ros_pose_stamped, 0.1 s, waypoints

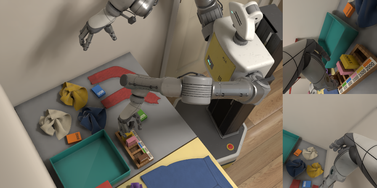R 676 -82 484, 0 0 -100, 100 0 0, 104, tips 9 -10 133, 25 112 135, 7 113 135, -11 113 131. L 615 159 117, -12 54 -83, -97 -24 -1, 39, tips 12 -12 133, 16 -89 135, 7 -47 80, -11 -44 71. Base. Camera 873 760 1504, -22 -47 -85, -94 34 6
right_pose: {position: {x: 0.6764, y: -0.0819, z: 0.4841}, orientation: {x: -0.707, y: -0.707, z: 0.000, w: 0.000}}
right_gripper: {position: 0.1037}
right_thumb: {thumb_x: 0.0088, thumb_y: -0.0100, thumb_z: 0.1331}
right_index: {index_x: 0.0249, index_y: 0.1122, index_z: 0.1349}
right_middle: {middle_x: 0.0065, middle_y: 0.1127, middle_z: 0.1353}
right_ring: {ring_x: -0.0114, ring_y: 0.1131, ring_z: 0.1313}
left_pose: {position: {x: 0.6154, y: 0.1587, z: 0.1174}, orientation: {x: -0.755, y: 0.588, z: 0.226, w: 0.185}}
left_gripper: {position: 0.0392}
left_thumb: {thumb_x: 0.0123, thumb_y: -0.0122, thumb_z: 0.1335}
left_index: {index_x: 0.0163, index_y: -0.0886, index_z: 0.1349}
left_middle: {middle_x: 0.0071, middle_y: -0.0466, middle_z: 0.0799}
left_ring: {ring_x: -0.0107, ring_y: -0.0439, ring_z: 0.0713}
base: {forward: 0.0000, left: 0.0000, turn_left: 0.000}

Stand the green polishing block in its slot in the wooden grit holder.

right_pose: {position: {x: 0.6773, y: -0.0811, z: 0.4836}, orientation: {x: -0.707, y: -0.707, z: 0.000, w: 0.000}}
left_pose: {position: {x: 0.6014, y: 0.1448, z: 0.1205}, orientation: {x: -0.780, y: 0.597, z: 0.140, w: 0.122}}
left_gripper: {position: 0.0395}
left_thumb: {thumb_x: 0.0120, thumb_y: -0.0124, thumb_z: 0.1335}
left_index: {index_x: 0.0163, index_y: -0.0884, index_z: 0.1349}
left_middle: {middle_x: 0.0071, middle_y: -0.0466, middle_z: 0.0800}
left_ring: {ring_x: -0.0107, ring_y: -0.0439, ring_z: 0.0714}
base: {forward: -0.0008, left: 0.0000, turn_left: 0.000}
